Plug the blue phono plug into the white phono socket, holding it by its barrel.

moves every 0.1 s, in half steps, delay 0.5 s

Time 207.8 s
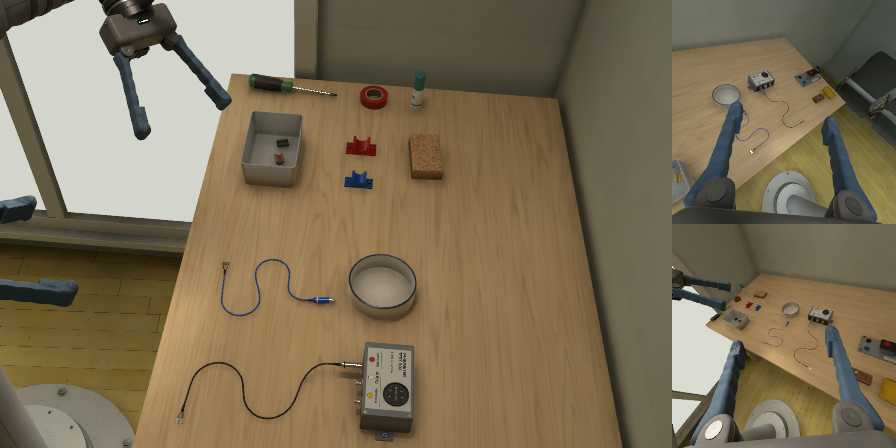C549 R429674385572550548553505416124e359690289 L457686455550556434428485433124e401688568

hold
L510504500500498502500
L528512498503494503500
L554528494506486507500
L577546488511478510500
L591562483513472511500
L592574481513468513460
L586586480515466513460
L580594481516466515460
L570600482516464515468
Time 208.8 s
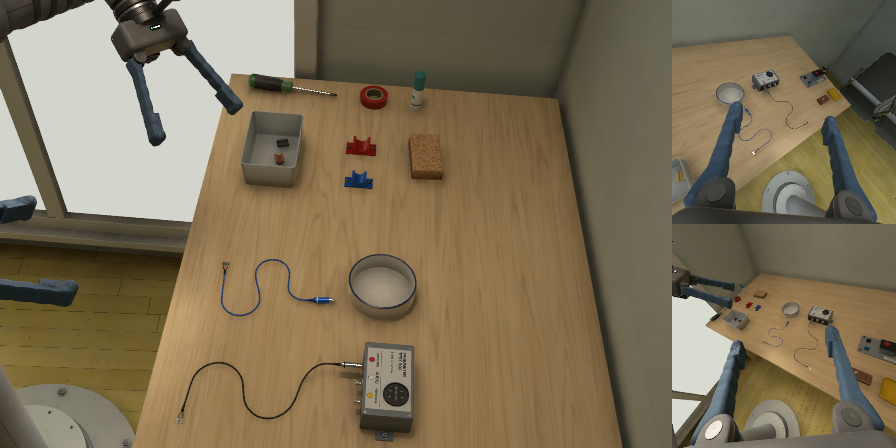C549 R429674385572551548553505416124e360690289 L463689454551559438432484429124e405690565

L562606484516464515500
L552610486518462514500e545504438
L547612489518462514500e545484444
L541612490516462515500e545470446
L537612493516464517500e544468443
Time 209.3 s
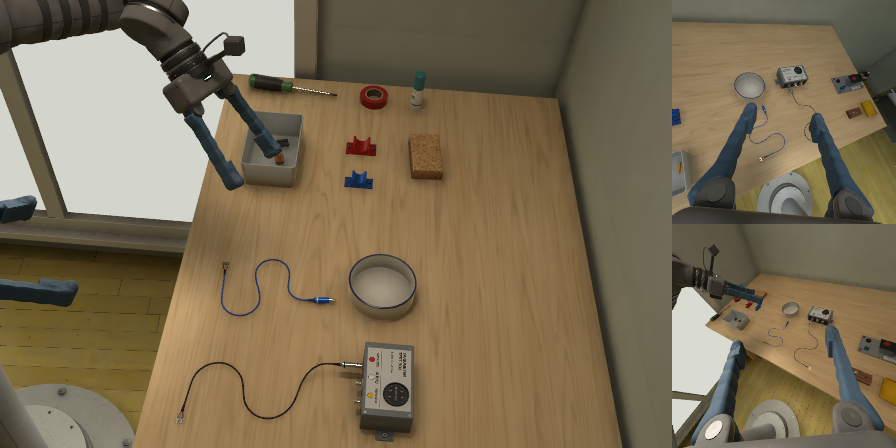C549 R429674385572551548553505416124e360690289 L482707450556571458452486413084e421697550

L537610491514466515500e541472439
L538608487513472513500e538476436
L537600483510480508500e533482439
L538586477e525486447
L531564476e518492461
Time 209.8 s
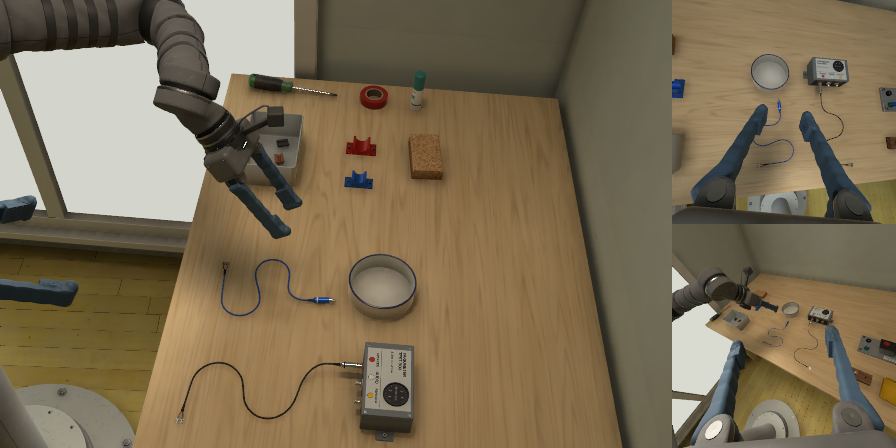C549 R429674385572551548553505416124e360690289 L494732447555582483480493402052e432697537

L523542482e511496475
L514522489e505498487
L505510495498500500500
hold
hold
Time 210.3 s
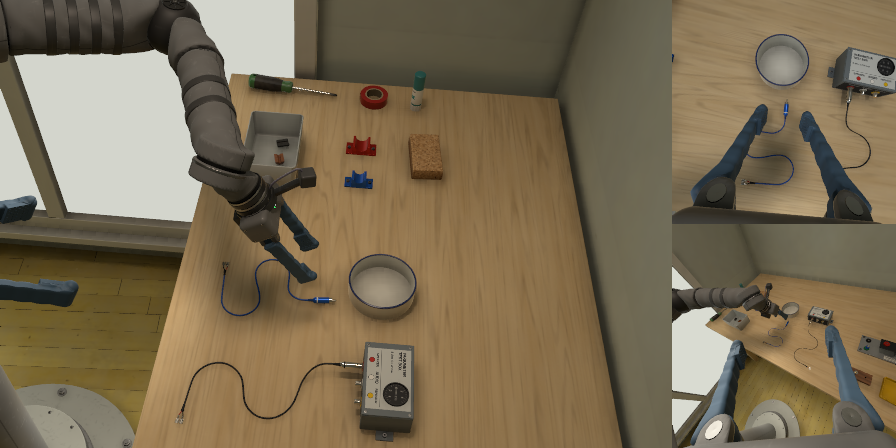C549 R429674385572551548553505416124e360690289 L502754443550587499498501400052e440692523

hold
L502502501500500500476
L508514500500498500500e503496495
L515528501e506494488
L520544499500496500500e504506483
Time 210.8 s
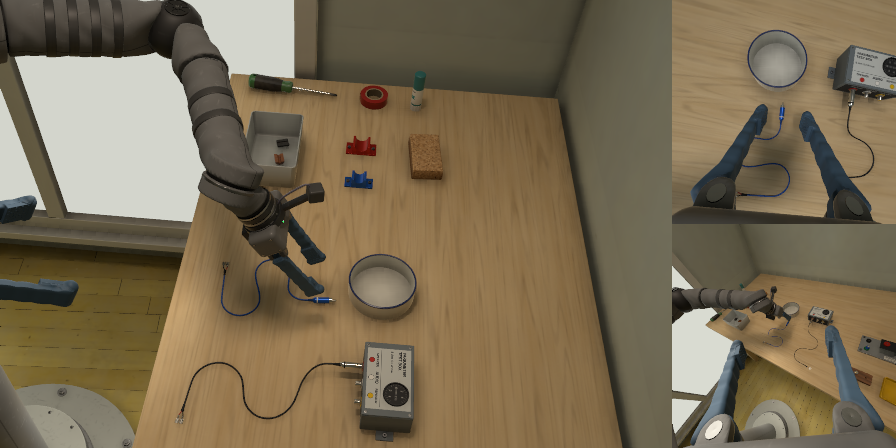C549 R429674385572550548553505416124e360690289 L505759441550587499498500400052e442691519

L523554501500494500500e502520481
L521558501e501520479
L516554500500496498500e504512481
L508546500e503510485
L504538501
L500526500
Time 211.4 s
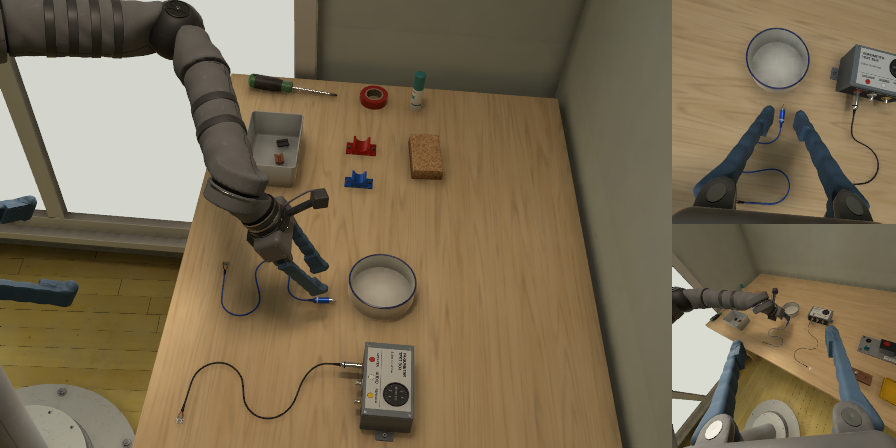C549 R429674385572551548553505416124e360690289 L507763441550587500499500400028e442691517

L502516500
L500508500
hold
hold
L500506500500500502490
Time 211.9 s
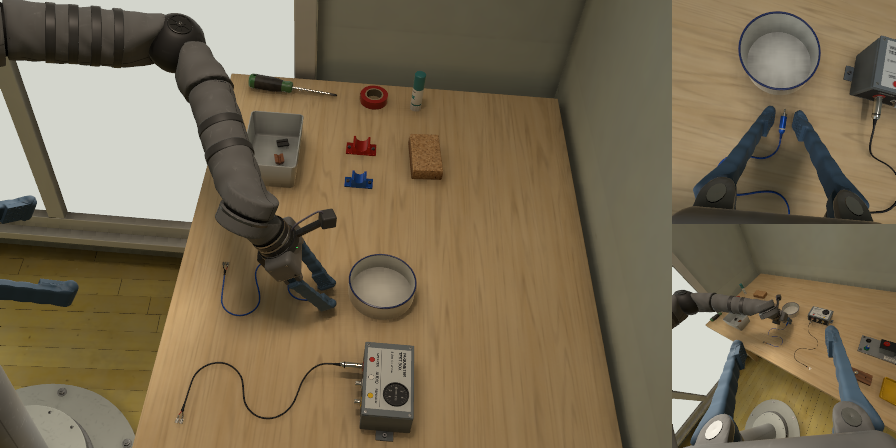C549 R429674385572551548553505416124e360690289 L510774442550587501502500400028e443695513

L500506500500500502490
L500506500500500500490
hold
hold
hold
L500506500500500500490
